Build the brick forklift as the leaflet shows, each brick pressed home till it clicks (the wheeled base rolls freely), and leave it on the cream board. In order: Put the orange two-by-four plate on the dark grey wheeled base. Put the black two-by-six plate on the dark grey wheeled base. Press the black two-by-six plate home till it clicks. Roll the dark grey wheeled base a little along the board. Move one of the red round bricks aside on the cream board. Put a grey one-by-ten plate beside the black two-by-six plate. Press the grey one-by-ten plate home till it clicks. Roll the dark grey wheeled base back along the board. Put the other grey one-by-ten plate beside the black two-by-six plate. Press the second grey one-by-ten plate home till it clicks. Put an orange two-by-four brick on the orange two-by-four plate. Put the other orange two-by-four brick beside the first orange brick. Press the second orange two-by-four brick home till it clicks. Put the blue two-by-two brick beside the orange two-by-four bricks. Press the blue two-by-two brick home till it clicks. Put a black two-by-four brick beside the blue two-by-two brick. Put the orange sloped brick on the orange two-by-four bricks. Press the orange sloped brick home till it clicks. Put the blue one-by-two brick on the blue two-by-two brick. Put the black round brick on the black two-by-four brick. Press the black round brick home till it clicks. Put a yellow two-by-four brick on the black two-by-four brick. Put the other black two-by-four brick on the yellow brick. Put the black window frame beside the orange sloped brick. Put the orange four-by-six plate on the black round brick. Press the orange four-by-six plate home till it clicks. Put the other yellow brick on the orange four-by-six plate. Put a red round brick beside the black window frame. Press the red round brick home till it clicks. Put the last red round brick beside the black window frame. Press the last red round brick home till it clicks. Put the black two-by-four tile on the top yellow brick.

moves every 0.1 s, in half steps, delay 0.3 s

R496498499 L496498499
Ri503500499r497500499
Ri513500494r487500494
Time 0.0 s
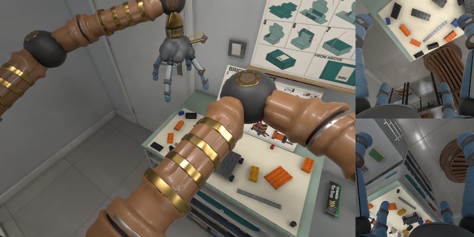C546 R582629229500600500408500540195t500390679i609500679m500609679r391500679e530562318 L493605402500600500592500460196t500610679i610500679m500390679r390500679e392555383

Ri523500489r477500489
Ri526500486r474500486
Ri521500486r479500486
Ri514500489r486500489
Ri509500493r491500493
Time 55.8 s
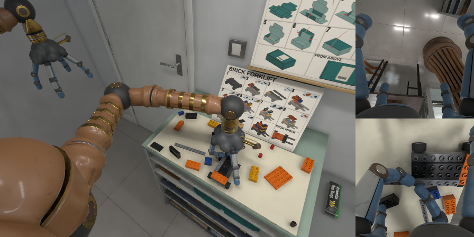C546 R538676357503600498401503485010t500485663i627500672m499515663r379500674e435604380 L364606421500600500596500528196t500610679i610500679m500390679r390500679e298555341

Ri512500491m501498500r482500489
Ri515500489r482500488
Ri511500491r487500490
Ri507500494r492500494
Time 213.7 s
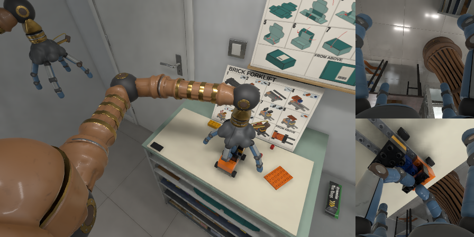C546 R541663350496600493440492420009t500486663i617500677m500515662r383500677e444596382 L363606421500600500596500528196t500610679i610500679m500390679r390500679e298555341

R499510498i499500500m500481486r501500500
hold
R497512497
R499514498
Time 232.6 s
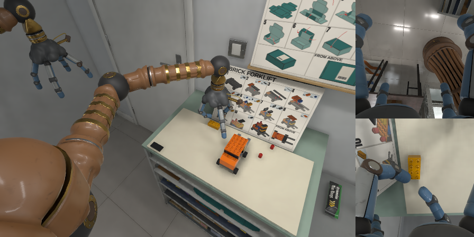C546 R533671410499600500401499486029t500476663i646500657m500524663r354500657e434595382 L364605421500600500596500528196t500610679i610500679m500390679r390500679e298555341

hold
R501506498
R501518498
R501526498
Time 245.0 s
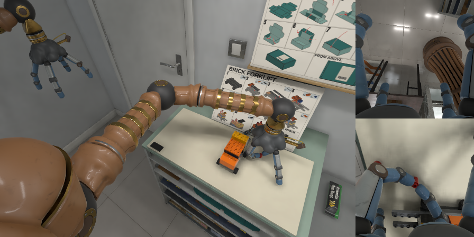C546 R578683359500600500403500477011t500485663i629500670m500516663r371500670e476601375 L364606421500600500596500528196t500610679i610500679m500390679r390500679e298555341

R499424498e501468504
R499406498e501460504
R495404496500498500500i499500501r499500499e496456505
R486418492499494502500e490462505
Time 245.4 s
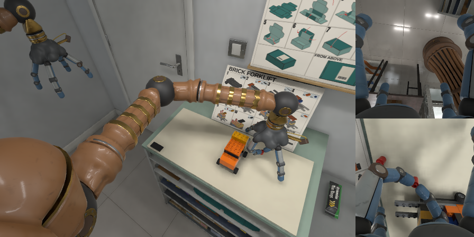C546 R578672359500600501403500477011t500485663i627500671m500516663r373500672e476595376 L364606421500600500596500528196t500610679i610500679m500390679r390500679e298555341

R467444486499484502500e477482508
R444472479500474500500r501500500e454492514
R422492473500464500500e432502518
R408498467499456502500e427512516
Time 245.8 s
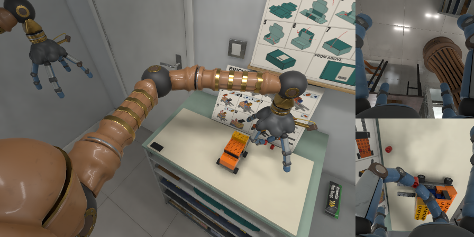C546 R575655358500600501404500471011t500485663i627500672m500516663r372500671e473587377 L364605421500600500596500528196t500610679i610500679m500390679r390500679e298554341

R410498467499456502500
R423502471499464502500
R442504477498474501500
R465506484498482501500
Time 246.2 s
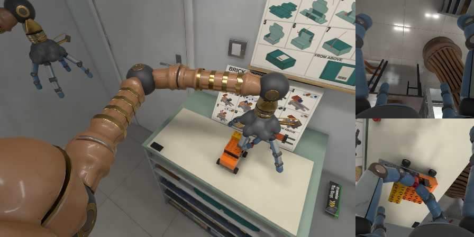C546 R557654352501600501418501443011t500485663i627500672m500516663r373500671e457588381 L363606421500600500596500528196t500610679i610500679m500390679r390500679e298554341

R482506491499490502500
hold
R497498497499500502500
hold
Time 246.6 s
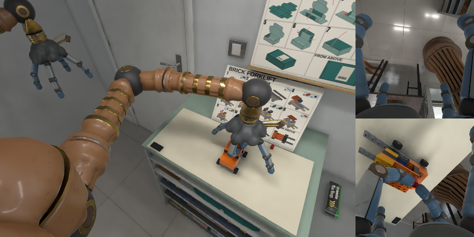C546 R548655349500600501427501432011t500485663i627500672m500516663r373500671e450589382 L364606421500600500596500528196t500610679i610500679m500390679r390500679e298554341

hold
R498500499497500503500
R500502500494500505500
R501504498
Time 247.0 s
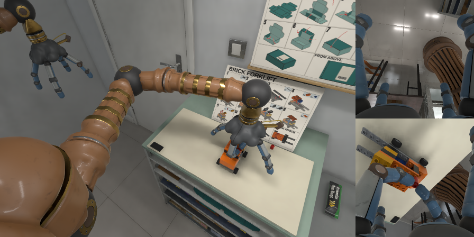C546 R548655349500600501427500432011t500485663i627500672m500516663r373500671e450589382 L364606421500600500596500528196t500610679i610500679m500390679r390500679e298554341

R501504498498500501500
hold
hold
hold
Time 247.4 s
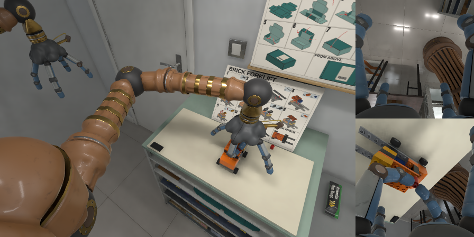C546 R548656349497600497427496432011t500485663i627500672m500516663r373500671e451590382 L364606421500600500596500528196t500610679i610500679m500390679r390500679e298554341

R499498496504500499500
R497500495507500498500
R497504495505500497500
R499504498503500497500
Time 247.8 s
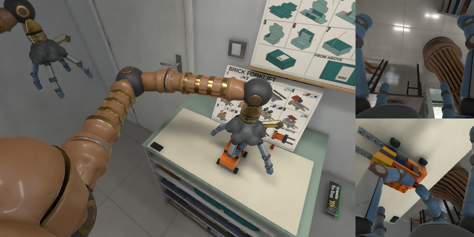C546 R548656349497600498427497432011t500485663i627500672m500516663r373500671e451589382 L363606421500600500596500528196t500610679i610500679m500390679r390500679e298554341

R499502498
hold
hold
R499502498t500504498m500491494
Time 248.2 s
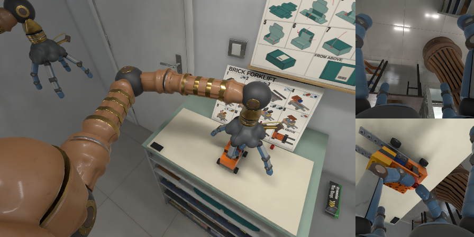C546 R548657349499600501427500432010t500486662i627500672m500516663r373500671e451589382 L363606421500600500596500528196t500610679i610500679m500390679r390500679e298554341

Rt500507495i498500501m500486490r502500501
R498504499t500508495i495500502m500484489r505500503
Ri494500503r507500504
R499506498i493500503m500485490r507500504
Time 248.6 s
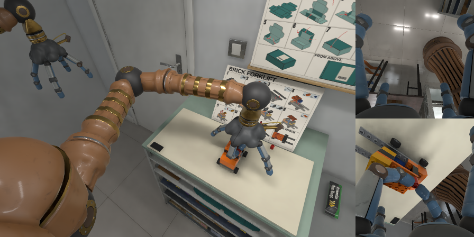C546 R548657349499600501427500432010t500486662i626500672m500515663r374500672e451589382 L364606421500600500596500528196t500610679i610500679m500390679r390500679e298554341

Ri494500503r506500503
R497508497
R499510498
R498512499
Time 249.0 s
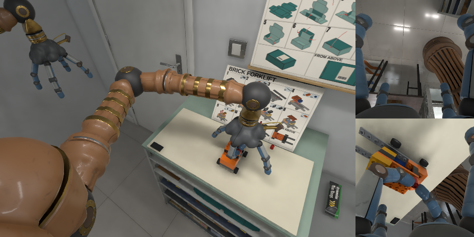C546 R548657349499600501427500432009t500486662i618500675m500515662r381500676e451590382 L363606421500600500596500528196t500610679i610500679m500390679r390500679e298554341

R498514499
hold
R497516497t500509494i499500500m500486491r501500500
hold
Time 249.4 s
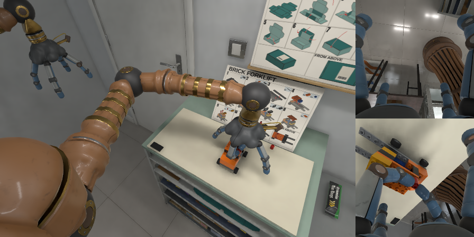C546 R548658349499600501427500432010t500486662i616500677m500515662r383500677e451590382 L363606420500600500596500528196t500610679i610500679m500390679r390500679e298554341

hold
hold
R498508499
R498504499t500507496m500489494
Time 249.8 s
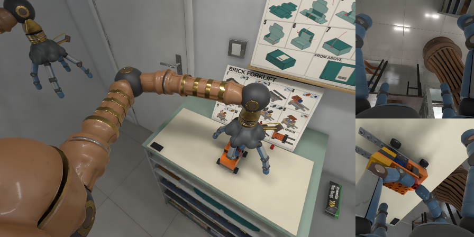C546 R548658349500600501427501432010t500486661i615500677m500515661r384500677e451590382 L363606421500600500596500528196t500610679i610500679m500390679r390500679e298554341

R499504498t500502498m500496498
Rt500499500m500501500
R497504497t500499500
Rt500498500m500502500
Rt500498500m500502500
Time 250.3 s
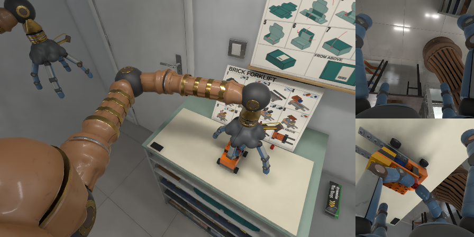C546 R548658349499600501427500432011t500485661i615500677m500515661r384500677e451590382 L364606421500600500596500528196t500610679i610500679m500390679r390500679e298554341

Rt500498500i502500499r498500499
Rt500498500
Ri510500495m500501500r490500495
Rt500499501i519500490m500501501r484500491
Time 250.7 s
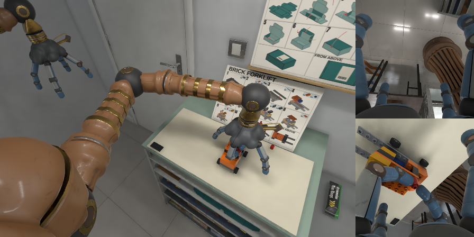C546 R548659349499600501427500432016t500482662i615500677m500518661r384500677e450590382 L364606421500600500596500528196t500610679i610500679m500390679r390500679e298554341

Rt500499501i518500490m500502501r483500490
Ri515500490r485500490
Ri512500491r488500492
R499496498i509500493r491500493
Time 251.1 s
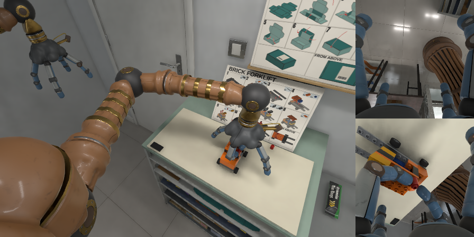C546 R547659349499600501427500432018t500481662i629500670m500519662r372500670e450590382 L364605421500600500596500528196t500610679i610500679m500390679r390500679e298554341

R499490498i506500495r494500495
R499480498t500502500i503500497m500498500r496500497
R499468498500496500500t500505500m500496500
R499464498500488500500m500496500
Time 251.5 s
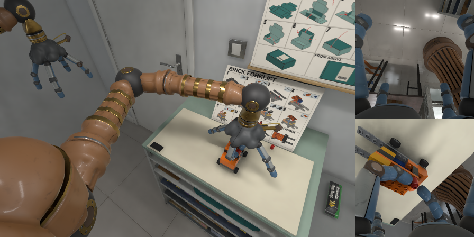C546 R547658349499600501427500432020t500480663i644500660m500520662r357500660e450590382 L364606421500600500596500528196t500610679i610500679m500390679r390500679e298554341

R497474497500480500500t500504500m500495500
R497490497501478498500t500502499i499500501m500497498
R499502498499484498500t500501500i501500500m500499500
R499508498498492499500t500502499i499500501m500497498r499500499
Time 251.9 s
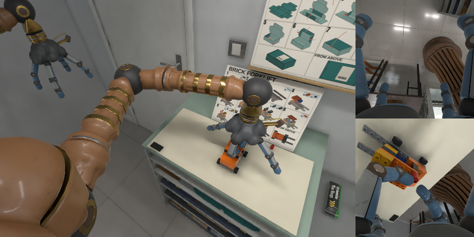C546 R547652349499600501433500426011t500485663i646500657m500516663r356500659e450586382 L363605421500600500596500528196t500610679i610500679m500390679r390500679e298554341

R499506498t500505497i494500505m500493496r502500502
Rt500501500i499500500m499500500r498500498
Rt500498502i502500498m500502503r497500497
Ri504500497m500503503
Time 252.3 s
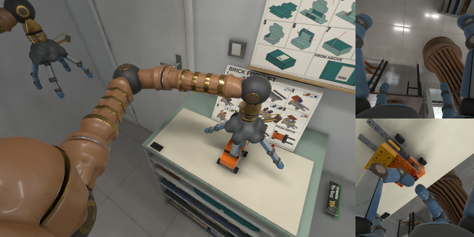C546 R547653349500600500439500420006t500487662i645500658m500513661r356500660e450587382 L364606421500600500596500528196t500610679i610500679m500390679r390500679e298554341

R499498498r496500496
R499504498
R501508498
R501510498
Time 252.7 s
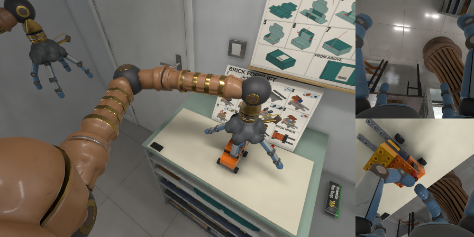C546 R547653349500600500439500421007t500487663i647500657m500513662r357500660e450587382 L364606421500600500596500528196t500610679i610500679m500390679r390500679e298554341

R499510498
R497510497
R499510496
R499510496
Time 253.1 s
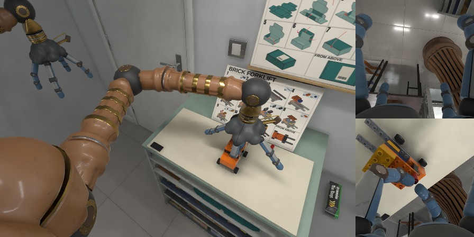C546 R548655349500600500439500421007t500486663i646500657m500513662r357500660e450589382 L364606421500600500596500528196t500610679i610500679m500390679r390500679e298554341

R499512496m500501501
R499512498500498500500t500501499
R499508498m500503504
R499504498r497500497
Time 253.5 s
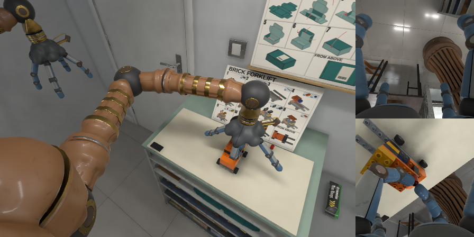C546 R547657349500600500439500421007t500485663i646500657m500512660r357500660e450590382 L363605421500600500596500528196t500610679i610500679m500390679r390500679e298554341

R499498498t500503498i498500501m500500501r499500499
R499494498t500504498i496500504m500499500r501500501
R499492496i493500506m500498499r503500502
R499490496i492500506m500497498r503500503e496506501
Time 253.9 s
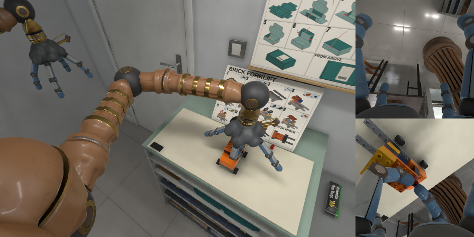C546 R548657349500600500440500420007t500485663i646500658m500512660r357500660e450589382 L364606421500600500596500528196t500610679i610500679m500390679r390500679e298554341

R499490498i495500504
R499492498t500500499i502500498m500499499r499500499
R499494498t500497501i506500495m500502501r497500498
Rt500492501i506500495m500508502r495500496
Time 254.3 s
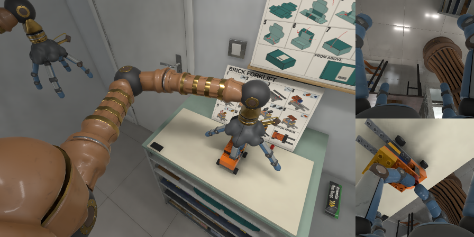C546 R548656349500600500440500420006t500487662i638500664m500513661r361500663e450590382 L364606421500600500596500528196t500610679i610500679m500390679r390500679e298555341

Ri505500496m500508502r495500496
Rm500506502r497500497
Rr498500498
Ri501500499
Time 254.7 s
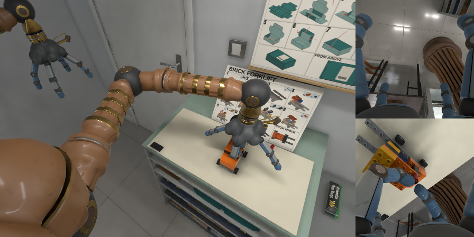C546 R548655349500600500440500420013t500483662i643500660m500515661r357500660e450589382 L364605421500600500596500528196t500610679i610500679m500390679r390500679e298555341

Rr496500496
hold
hold
R499488498r495500496
R501478498
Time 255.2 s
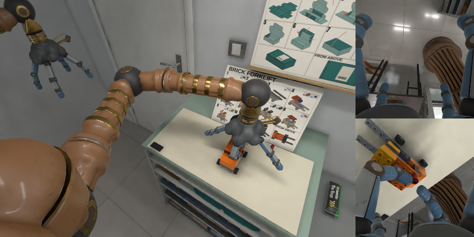C546 R548655349500600500440500420019t500480662i646500657m500519662r357500661e450589382 L364606421500600500596500528196t500610679i610500679m500390679r390500679e298555341

R515476504505500497500r497500497
R534482512507502496500t500498500m500502500
R558490523510502493500
R578496533514500489500
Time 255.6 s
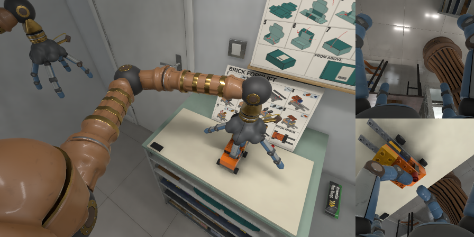C546 R549652349501600501440502420019t500480662i646500657m500519663r354500657e451587382 L363606421500600500596500528196t500610679i610500679m500390679r390500679e298555341

R595498540517500486500
R605502545519502485500
R607516546521502485500
R602534544519500485500
